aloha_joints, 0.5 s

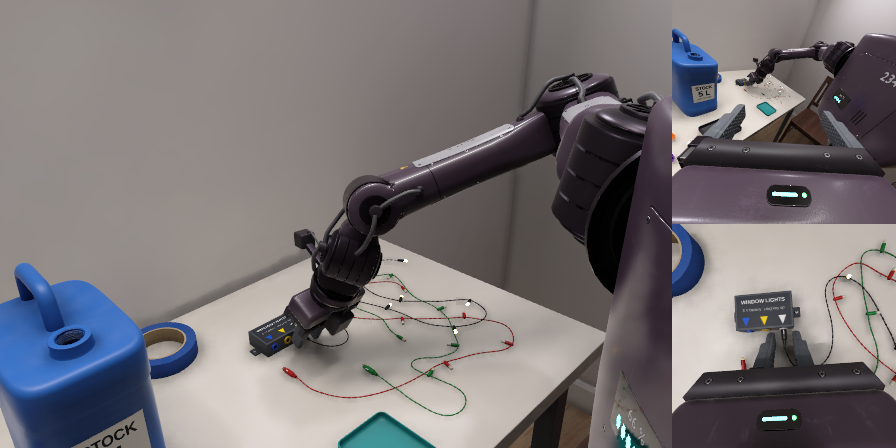R joints 102 106 -125 114 -46 -35 -48, 376 -545 21, 36 -36 -86, -71 -71 0, 24. L joints 20 65 -6 127 -58 53 -105, 337 94 327, -23 -96 -18, -95 17 27, 110. Torso joints 655. Camera 283 202 561, 5 -91 -42, -100 -4 -3
[0.346, 1.136, -0.097, 2.224, -1.008, 0.918, -1.826, 1.00, 1.780, 1.857, -2.180, 1.986, -0.811, -0.609, -0.845, 0.22, 0.655]

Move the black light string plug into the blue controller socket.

[0.347, 1.136, -0.098, 2.224, -1.008, 0.918, -1.826, 1.00, 1.776, 1.851, -2.185, 1.977, -0.801, -0.605, -0.848, 0.00, 0.655]
